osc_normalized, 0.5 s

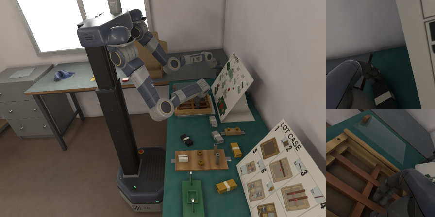R 421 11 29, -1 5 -100, 0 100 5, 17, tips 15 31 124, 24 63 125, 7 63 126, -10 43 56, -22 42 51. L 637 355 24, 8 -11 -99, -86 -50 -2, 74, tips 15 -3 125, 24 -91 125, 6 -91 125, -10 -41 57, -22 -41 51. Base. Camera 337 -1096 782, -10 82 -56, 99 5 -12

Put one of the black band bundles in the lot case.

[0.019, -0.042, 0.328, -0.008, -0.008, -0.455, -0.92, -0.001, -0.216, 0.001, 0.000, 0.219, 0.002, 0.000, 0.215, 0.001, 0.002, -0.008, 0.048, -0.003, -0.003, 0.038, -0.009, -0.006, 0.171, -0.006, -0.001, -0.008, -0.23, 0.000, 0.000, 0.000, 0.000, 0.000, 0.000, 0.000, 0.000, 0.000, -0.002, -0.008, -0.005, 0.000, 0.000, 0.000, 0.000, 0.000, 0.000]
